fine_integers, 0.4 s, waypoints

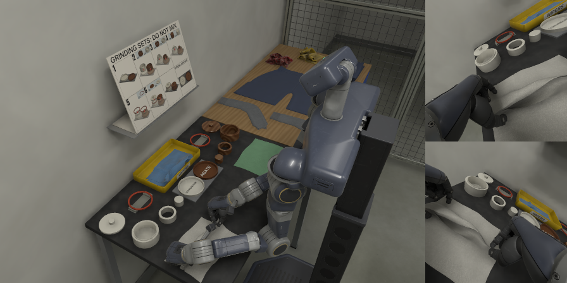R 333 202 45, 2 17 -98, 100 1 2, 0, tips 14 29 124, 18 43 123, 6 45 63, -10 43 56, -22 42 51. L 364 388 17, 2 -18 -98, -100 -1 -2, 35, tips 15 -12 124, 15 -81 126, 7 -44 75, -10 -40 66, -21 -40 59. Base. Camera -92 982 1170, 38 -68 -63, -87 -49 1
33303,20158,4510,-21238,-21517,-2045,0,1426,2896,12378,1810,4265,12263,641,4485,6278,-1006,4262,5562,-2197,4197,5090,36362,38760,1654,21452,-21294,2126,3481,1512,-1240,12442,1512,-8087,12551,651,-4355,7479,-960,-4043,6602,-2112,-3952,5925,0,0,0

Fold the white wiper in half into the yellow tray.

33285,20144,4521,-21237,-21518,-2046,0,1934,6265,10968,2349,1643,10506,642,4487,6269,-1058,4207,5571,-2158,4203,5109,36361,38617,984,21442,-21296,2125,3482,1518,-1231,12443,1517,-8142,12547,651,-4421,7428,-964,-4061,6603,-2090,-3953,5866,-6,3,0
